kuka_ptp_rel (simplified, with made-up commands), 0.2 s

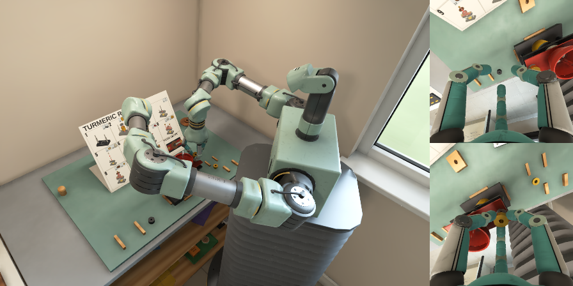R joints 96 31 -90 123 -120 109 54, 396 -101 178, 0 0 -100, -100 -4 0, 22, tips 0 -18 146, 17 9 146, -17 9 146. L joints 106 15 -103 80 -104 101 -86, 547 50 222, 0 0 -100, -46 -89 0, 41, tips 0 28 147, 25 -14 147, -25 -14 147. Torso joints 380. Base. Camera 166 700 986, 14 -73 -67, -97 -25 6

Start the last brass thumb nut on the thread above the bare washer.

R: GRIP(6.9)
L: PTP_REL {A1 -0.01, A2 -0.02, A3 -0.01, A4 -0.05, A5 0.00, A6 0.00, A7 -0.03}
